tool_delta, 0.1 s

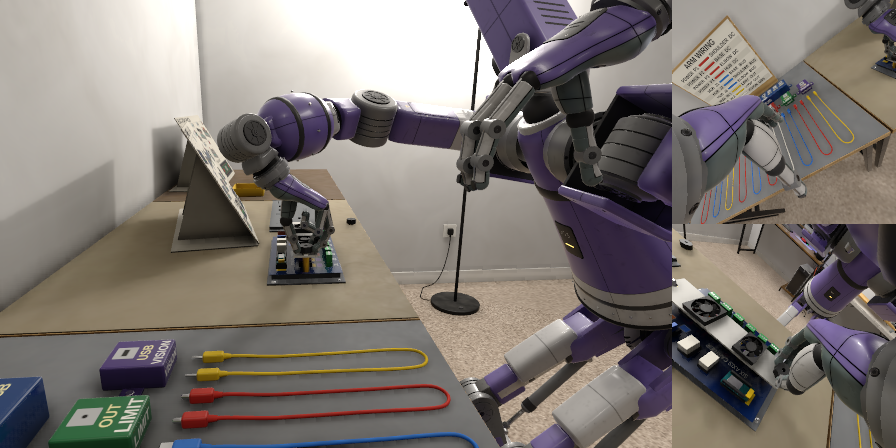R -53 250 768, 0 100 0, 96 0 28, 16, tips 12 31 124, 25 59 125, 8 64 126, -10 43 55. L 178 58 395, 0 100 0, 99 0 11, 96, tips 15 12 123, 21 -106 124, 4 -106 125, -13 -107 122. Base. Camera 317, 0 26 96, 100 -1 0

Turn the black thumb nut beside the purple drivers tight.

R500500499500500545484t510533486i496484493m497481491r500500500 L500500500t500500500m500500500 B500500500
